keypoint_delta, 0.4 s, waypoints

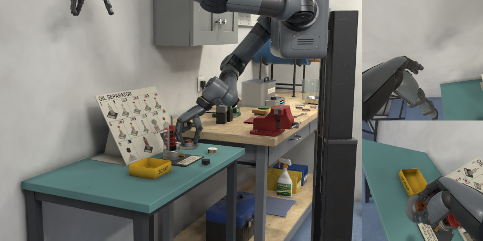R 28 390 1776, 1 100 0, -100 1 -9, 28, tips 16 23 123, 26 69 125, 6 67 124, -13 42 57. L -299 -78 1692, 0 100 -2, 100 0 -2, 96, tips 17 13 122, 29 -106 123, 6 -107 125, -18 -107 121. Base. Camera 502, 0 17 98, 100 0 0

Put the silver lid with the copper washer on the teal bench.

R506570488485499498515499498t502517496i499489498m500493498r500499501 L500500499501500501501500501
